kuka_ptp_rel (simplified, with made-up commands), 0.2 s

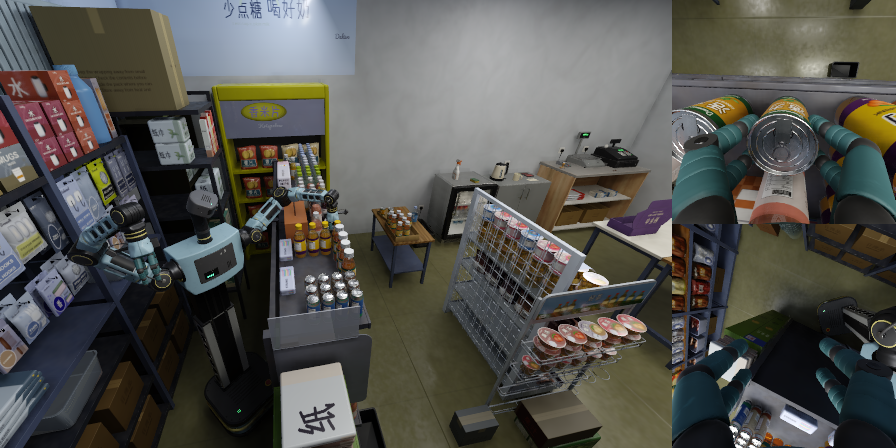R joints 21 142 28 96 -34 112 42, 282 -295 291, 21 -7 -97, -93 28 -22, 74, tips 18 -45 131, 19 45 131, -19 45 131, -19 -45 131. L joints 8 122 -10 79 -65 97 -55, 354 592 78, -4 9 -99, 77 -63 -9, 48, tips 19 31 130, 19 -33 131, -19 -33 131, -19 32 131. Torso joints 931. Base. Camera 1244 -472 926, -55 67 -50, 78 63 0

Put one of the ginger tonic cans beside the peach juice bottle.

L: PTP_REL {A1 -0.01, A2 -0.05, A3 -0.03, A4 0.06, A5 -0.03, A6 -0.07, A7 0.05}
L: GRIP(40.4)
L: SET_thumb({thumb_x 1.1, thumb_y 24.6, thumb_z 6.5})
L: SET_index({index_x -3.0, index_y -39.5, index_z 15.0})
L: SET_middle({middle_x -3.0, middle_y -39.5, middle_z 15.0})
L: SET_ring({ring_x -3.0, ring_y 38.5, ring_z 14.5})
